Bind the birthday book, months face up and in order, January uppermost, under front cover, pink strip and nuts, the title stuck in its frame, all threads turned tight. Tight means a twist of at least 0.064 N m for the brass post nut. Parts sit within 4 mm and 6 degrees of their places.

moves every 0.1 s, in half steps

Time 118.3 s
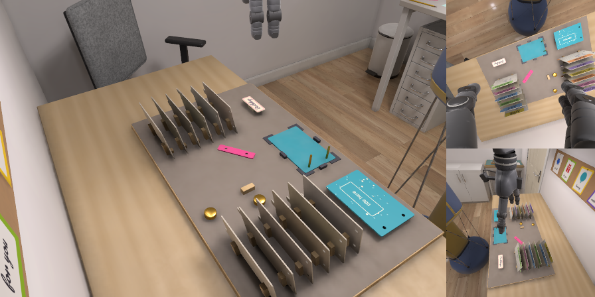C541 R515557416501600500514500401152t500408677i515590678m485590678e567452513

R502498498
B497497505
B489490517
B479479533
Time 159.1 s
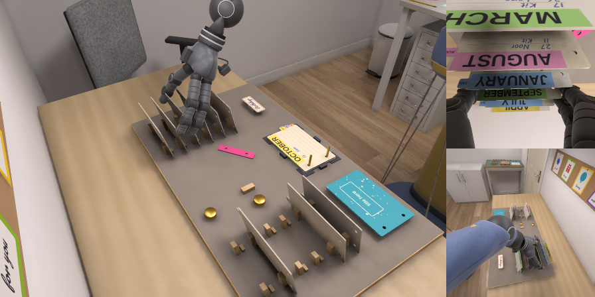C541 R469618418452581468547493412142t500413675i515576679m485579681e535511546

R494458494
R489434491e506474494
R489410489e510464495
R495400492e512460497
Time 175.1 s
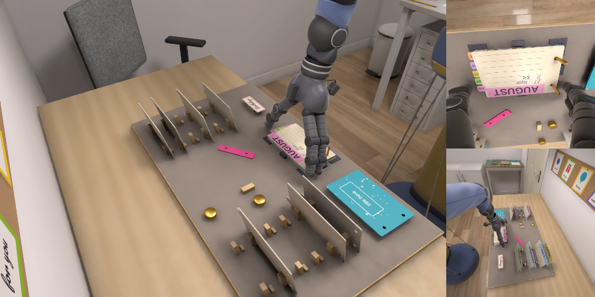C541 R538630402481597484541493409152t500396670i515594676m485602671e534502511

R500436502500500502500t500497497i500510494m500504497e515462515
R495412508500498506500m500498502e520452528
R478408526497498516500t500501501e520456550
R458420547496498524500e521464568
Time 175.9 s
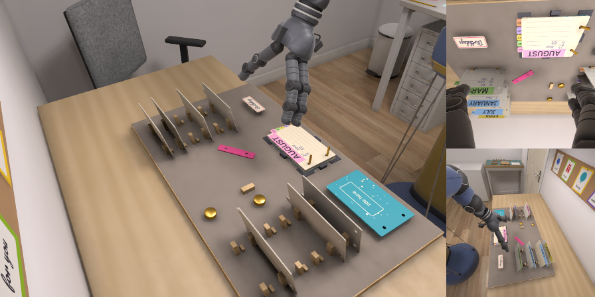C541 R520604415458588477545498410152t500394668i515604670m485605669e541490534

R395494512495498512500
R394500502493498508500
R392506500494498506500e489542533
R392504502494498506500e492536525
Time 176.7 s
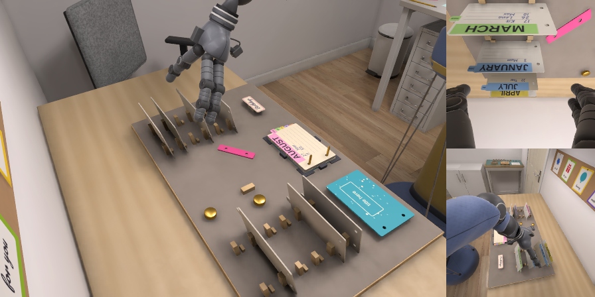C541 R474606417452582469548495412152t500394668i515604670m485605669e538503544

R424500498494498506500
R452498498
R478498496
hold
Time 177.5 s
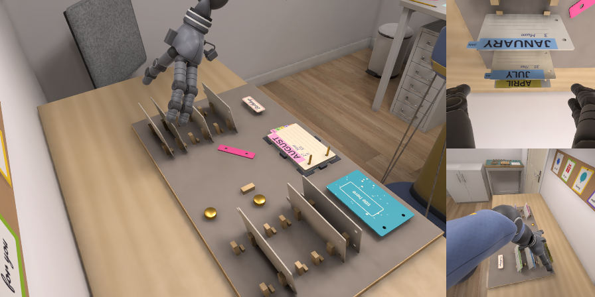C541 R461607416450580466548494413152t500394668i515604670m485605669e536506545

hold
hold
R502512498t500509506i500494504m500491506
R500528496t500511507m500489507
R498538496500498498500t500506504i500494504m500494504
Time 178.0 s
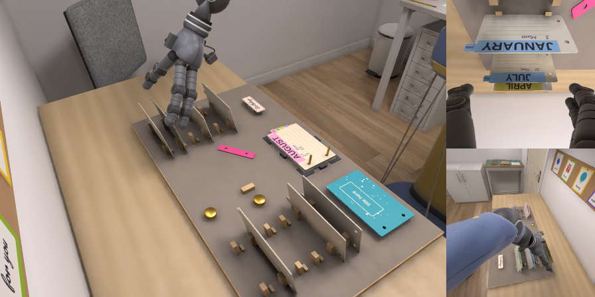C541 R461609416451580467549494413152t500398671i515602671m485601672e536508544

R496538494t500504503i500494504m500495503e491520487
R498534496500500498500t500502501i500495503
R500526496t500504502i500496502m500495503
R502514498t500501500m500499501
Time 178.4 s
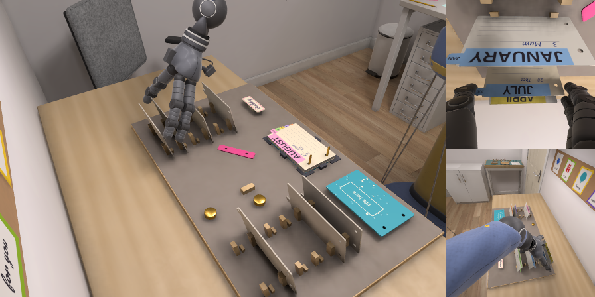C541 R460618415452581467549493413152t500405675i515595676m485594677e534511542

hold
Rm500501499
hold
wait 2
Rt500496497i500496501
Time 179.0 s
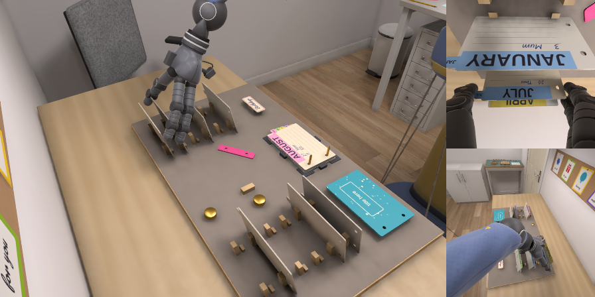C541 R460618415452581466549493413152t500405675i515594676m485594676e534512542

Rt500499499i500492503
Ri500492503
Rt500503501i500493502
Ri500493502
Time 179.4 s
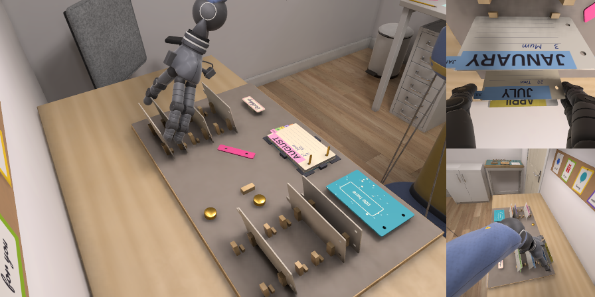C541 R460618415452581466549493413152t500404674i515587679m485594676e534512542

Rt500502501i500494501
Ri500493501
Rt500501500i500493501
Rt500499499i500491502
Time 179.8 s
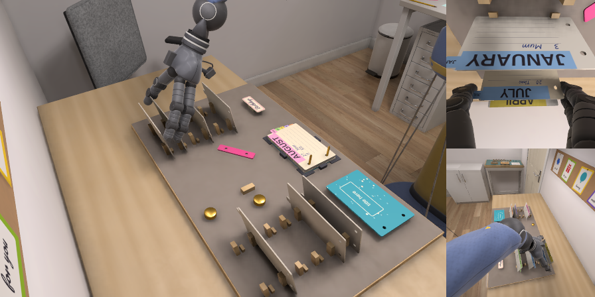C541 R460618415452581466549493413152t500404673i515582679m485594676e534512542

Rt500498498i500489502
Rt500501500i500487503
Ri500486503
hold
hold
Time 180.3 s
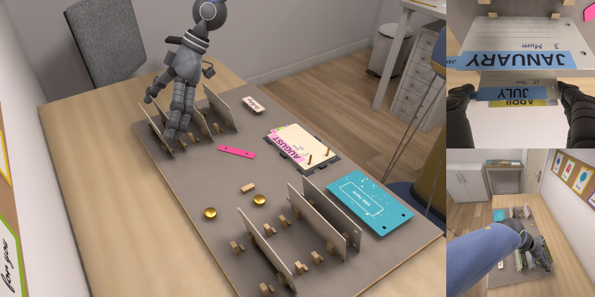C541 R460618415452581466549493413152t500400671i515577680m485594676e534512542

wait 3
R502490498
R500482498i500490502e496516504
R494458494e496516504
R489436491
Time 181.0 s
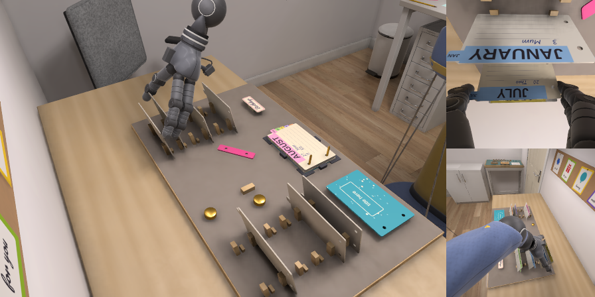C541 R459615415452581466549493413152t500400671i515576680m485594676e534513543

R489414491
R495404492
R509394493e512460497
R529398494e516454501
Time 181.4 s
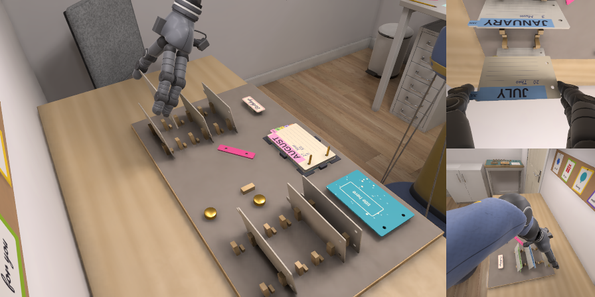C541 R458596413452581466549493413152t500400671i515576680m485594676e536506543

R563426495e515464509
R597462493e513476513
R613486491e509484511
R617496489e508486507
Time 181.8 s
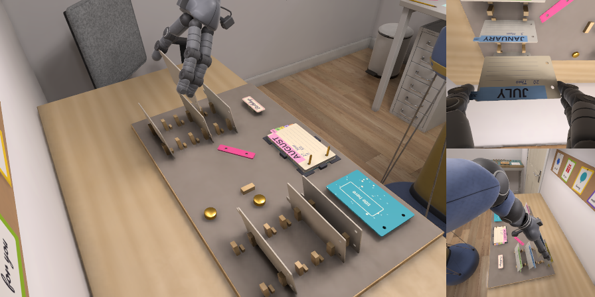C541 R475586412452581466549493413152t500400671i515576680m485594676e539499545

R619500489e506488502
R619502489e504488498
R619502491e505484492
R619502489e503482486
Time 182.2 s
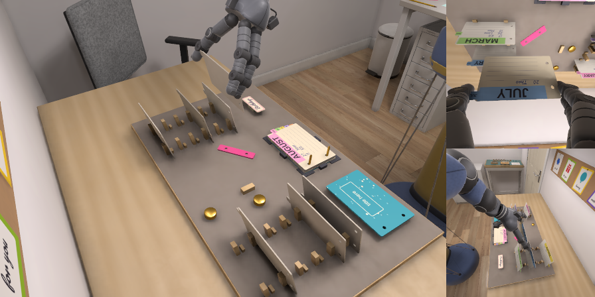C541 R498587411451581466549493413152t500400671i515576680m485594676e541495545

R619512489502498496500e502484478
R615524489502498494500e498488472
R613534491502498494500e497492466
R611536490503500492500e495494460
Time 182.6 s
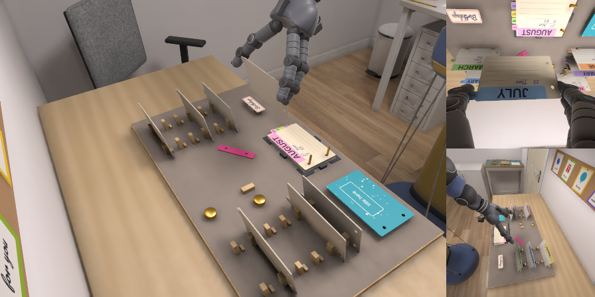C541 R522591409453582467549493413152t500400671i515576680m485594676e541491538

R611538490503500492500e494494453
R611540490503498492500e494494447
R607544490503498492500e492498443
R593548489505498490500e490504441
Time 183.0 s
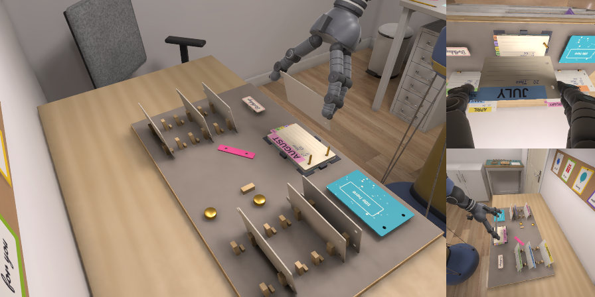C541 R544600407457584468549492413152t500400671i515576680m485594676e541488526

R545554483507498486500e485524457
R494556477509498483500
R454554470511500481500
R439548463514500479500
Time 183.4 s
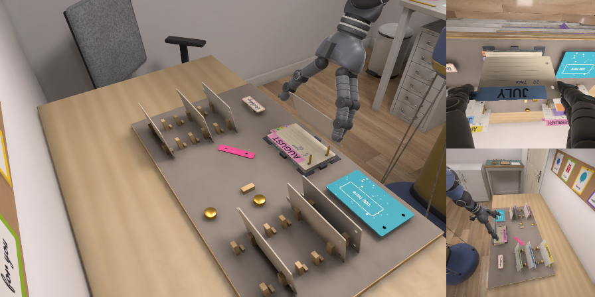C541 R546612403467590473549492413152t500400671i515576680m485594676e537494519

R446552466514500479500e480546474
R462556477511500481500e484542477
R477550492509500487500e485538485
R486536501505500490500e488532495
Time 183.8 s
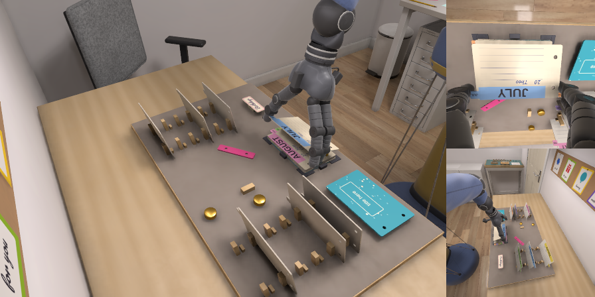C541 R537623398480596482548493412152t500400671i515576680m485594676e534502513

R496518502502500496500
R500506502
hold
hold
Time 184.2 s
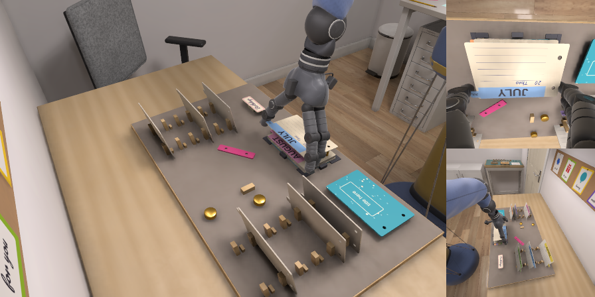C541 R536626399482597483548493412152t500400671i515576680m485594676e533504512

hold
R504500502
R506502506
R506504506
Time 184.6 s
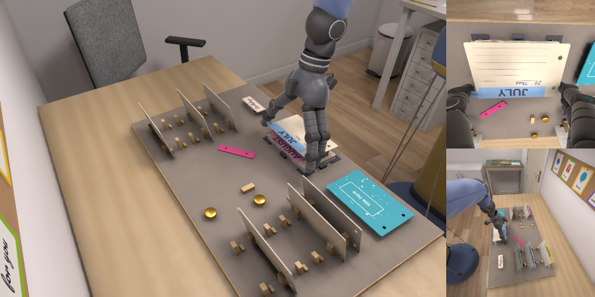C541 R536627400482597483548493412152t500400671i515576680m485594676e533504513

R504502502
R504506498
R504510498
R502518500
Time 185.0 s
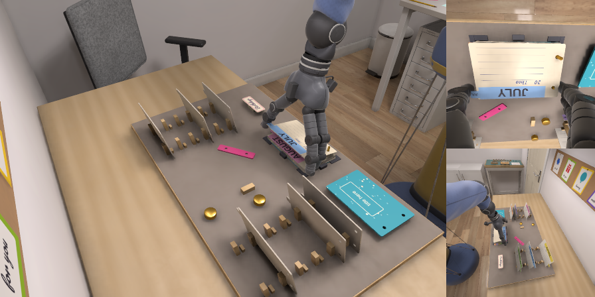C541 R537628400482597483548493412152t500400671i515576680m485594676e532505513

R502522500
R502518500
hold
hold
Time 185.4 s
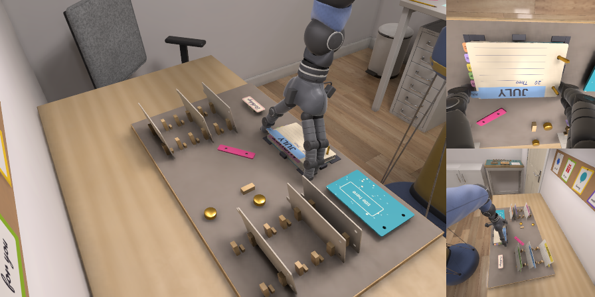C541 R537632400482597483548493412152t500400671i515576680m485594676e532508512

hold
hold
R502496500t500502501i500495501
Rt500501500i500500501
R502494498t500498500i500501500m500502499
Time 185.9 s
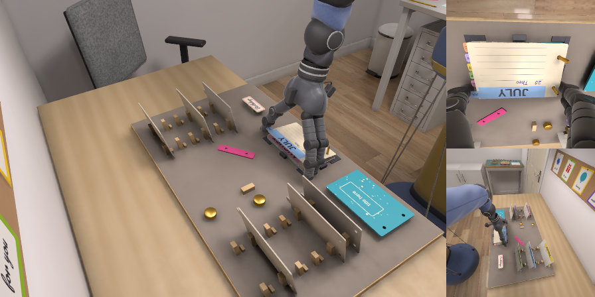C541 R537632400482597483548493412152t500399670i515578680m485594676e532508512

Rt500497500i500502500m500503498
Rt500496499i500503500m500505497
R504496500t500496497i500513497m500508494
R504486500t500499499i500517495m500507496
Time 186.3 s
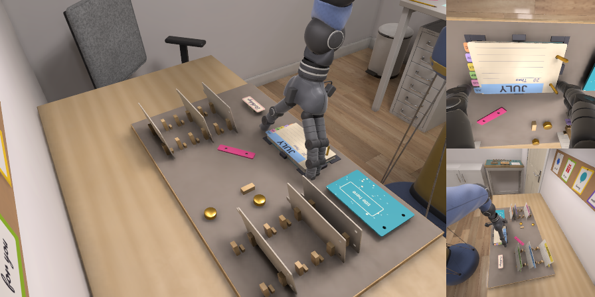C541 R537631400482597483548493412152t500395669i515586679m485600672e532507512

R502470500t500503502i500514495m500502499e506484506
R502442498t500504503i500508496m500498502e511468509
R507416490500500504500t500504503i500504498m500496503e518452505
R518408469497502512500e521446482
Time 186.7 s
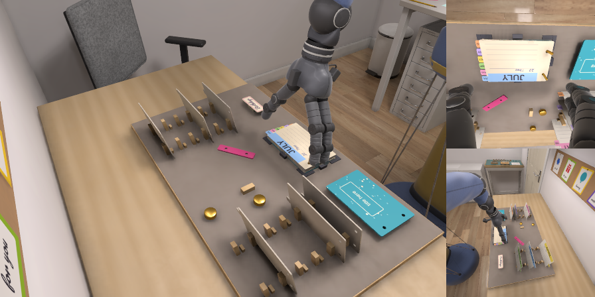C541 R537619399480596482548494412152t500398672i515598674m485599673e534500514

R530416446494504522500t500502501e524444446
R538434427494506528500e527446412
R537446413492504531500e530452392
R534466402490502527500e531468384
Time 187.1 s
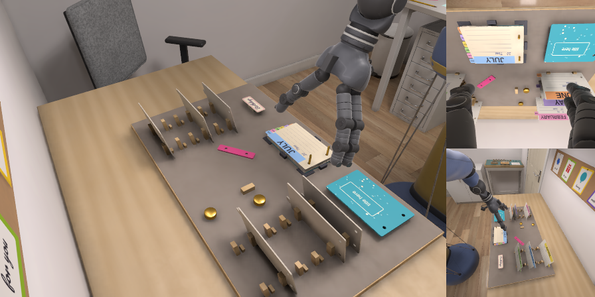C541 R543606383461589478546498411152t500400672i515598674m485598674e540488497

R526478398490502521500
R518494397489500515500
R510504394489498511500
R508510396489498507500e510524421
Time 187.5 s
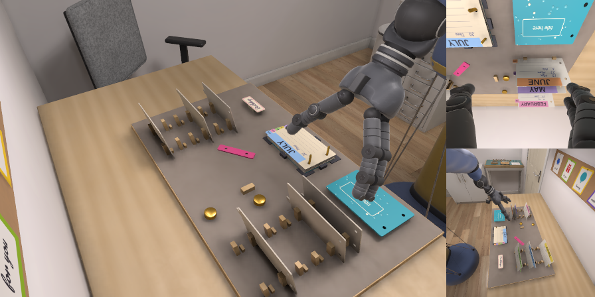C541 R546605361452583472546496411152t500400672i515598674m485598674e545487476

R507510402490498505500e511522431
R508506424490498505500
R506504452
R504502478496498502500
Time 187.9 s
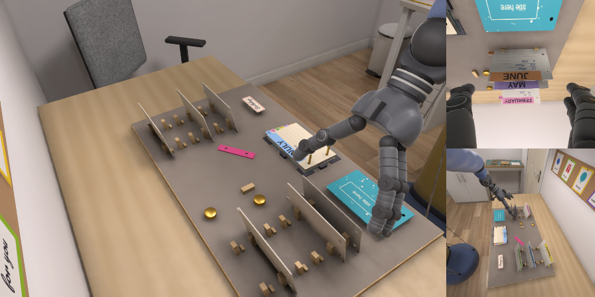C541 R547607347451581468546493412152t500400672i515598674m485598674e548490463

hold
hold
hold
R502498498
hold
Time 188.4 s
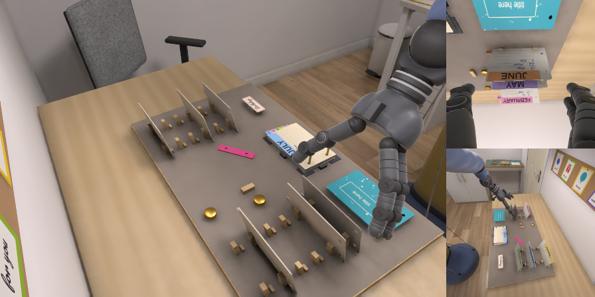C541 R546607346451580467547492412152t500400672i515598674m485598674e548491463

hold
hold
R500512498t500506504i500494504m500493504
R498528498
R496540498502500498500t500506503i500493503m500493503
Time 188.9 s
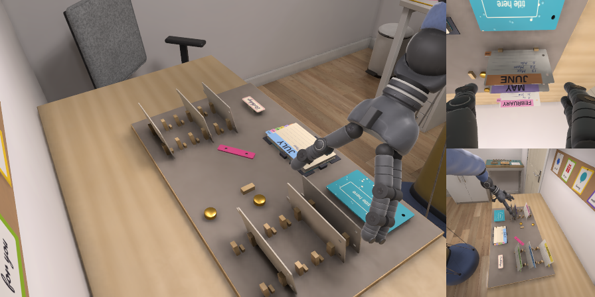C541 R546611346451581467547492412152t500405676i515594677m485593677e547493462

R496540498t500506502i500493502m500494502e493526489
R498534498t500504501
R500526498
R500514498t500502500m500499500
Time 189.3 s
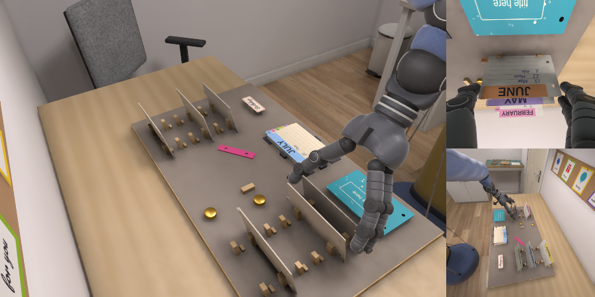C541 R545618346451581467547493412152t500410677i515588678m485588678e546498460

Rt500502501i500496501m500496501
Rt500501500i500500499m500499500
R504498500t500504501i500497501m500497501
Rt500500499i500502499m500501499
hold
Rt500496497i500496500m500502499
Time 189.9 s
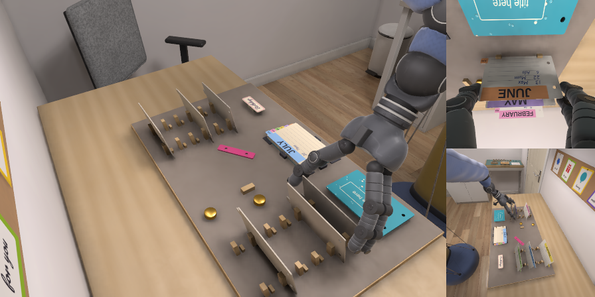C541 R545619346452581467547493412152t500412677i515587678m485586678e545498460

Rt500500499i500494501
Rt500502500i500493501
Rt500504501i500493501
Rt500504501i500494501
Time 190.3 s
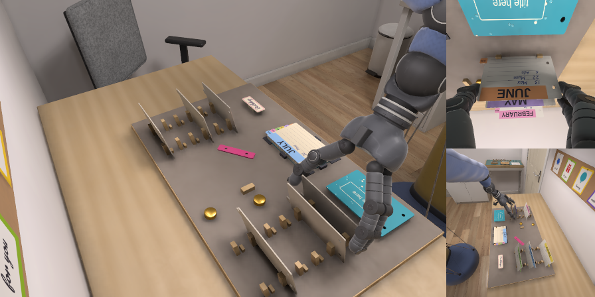C541 R545619346452581467547493412148t500413676i515579679m485587678e545498460

Rt500504501i500494501
Ri500493501
Rt500502500i500492501
Rt500501500
Rt500502500
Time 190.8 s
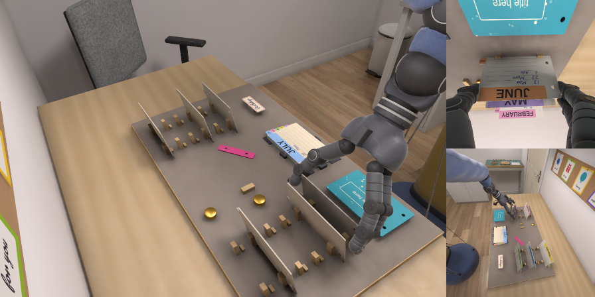C541 R545619346452581467547493412146t500413676i515576679m485587678e545498460

Rt500504501
Ri500495501
hold
R502494498
R502490498
R498472498
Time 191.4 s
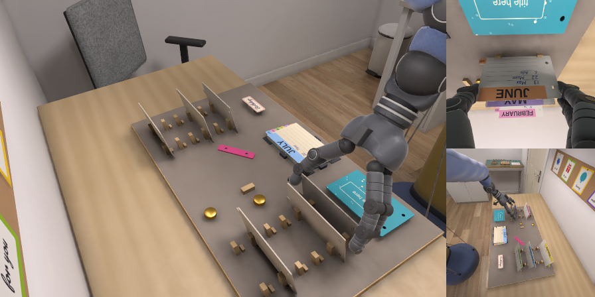C541 R544618345452581467547493412146t500413675i515576679m485587678e545498460

R494448496
R492428499e506464523
R493418514e507456535
R499432542e500462552
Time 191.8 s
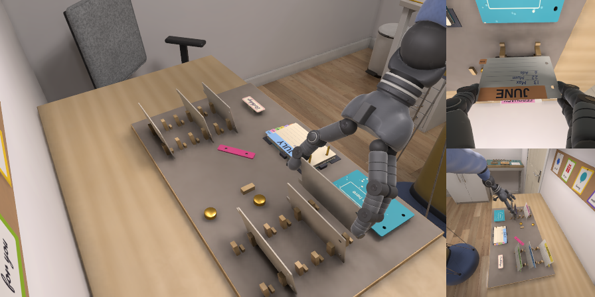C541 R543605346451581467547493412146t500413675i515576679m485587678e547490465

R510460577502500498500e488476573
R518486602e482486583
R520498612502500498500e479490589
R520502612502500498500e481494589
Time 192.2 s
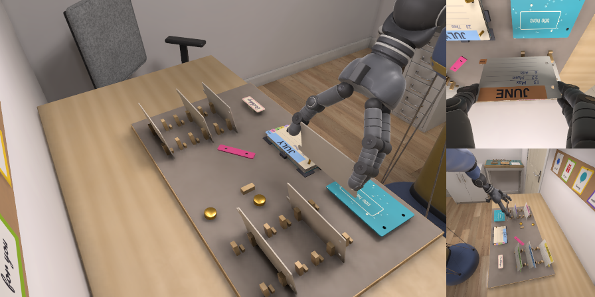C541 R545600365452582468547493412146t500413675i515576679m485587678e544485482

R522502610504500496500e483498591
R524504610504500494500e487502593
R522504612504502494500e489502597
R522506612504502494500e491506598
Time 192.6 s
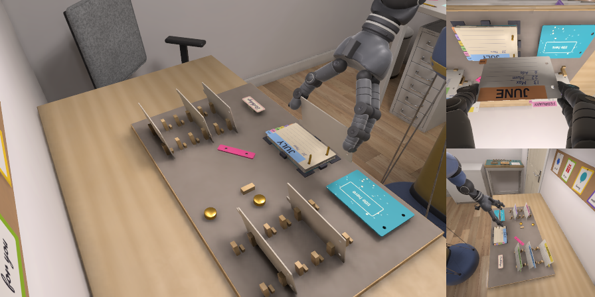C541 R548601386454583468547493412146t500413675i515576679m485587678e542484501

R520510610504500494500e490512602
R510524583509500491500e488522575
R493546538511502487500e482536531
R471558490515502485500e479544488
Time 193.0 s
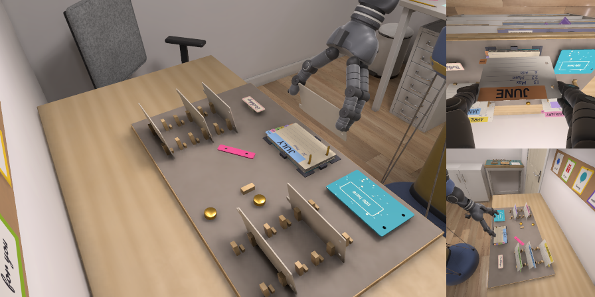C541 R550606406460587472546493412146t500413675i515576679m485587678e540488516

R449550462519500483500e481540464
R441544459521500484500e485534457
R450548472519502483500e485536457
R467552487515502485500e487536465
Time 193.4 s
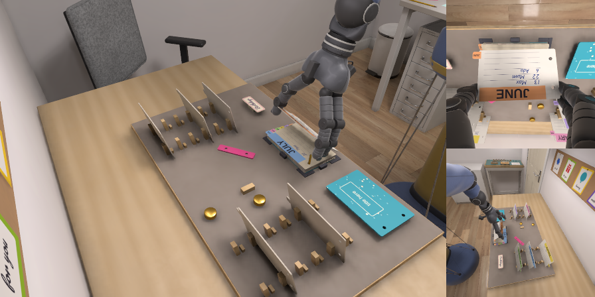C541 R540618399471595486545501411146t500413675i515576679m485587678e537495506

R478542498511502489500e485534481
R490528503507500492500e488528493
R498512502e494516500
hold
